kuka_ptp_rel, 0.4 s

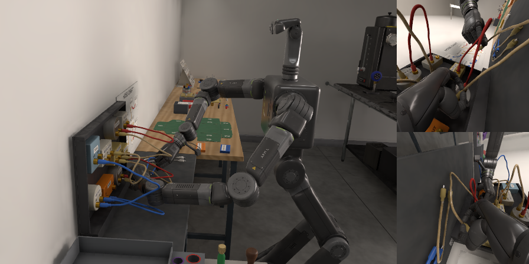R joints 84 29 -119 97 3 -23 31, 531 -19 883, 72 0 -69, 0 100 0, 0, tips 17 38 106, 19 56 108, 6 45 62, -10 43 56, -22 42 51. L joints 34 31 -36 64 138 -42 -133, 609 153 895, 72 -45 -53, 0 77 -64, 0, tips 18 -38 105, 20 -55 108, 6 -45 63, -10 -43 56, -22 -42 51. Torso joints 348. Base. Camera 317 1442 1513, 2 -96 -29, -100 -4 4

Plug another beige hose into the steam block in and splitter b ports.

L: SET_thumb({thumb_x -1.1, thumb_y 5.8, thumb_z 3.9})
L: SET_index({index_x -1.5, index_y -5.8, index_z 3.9})
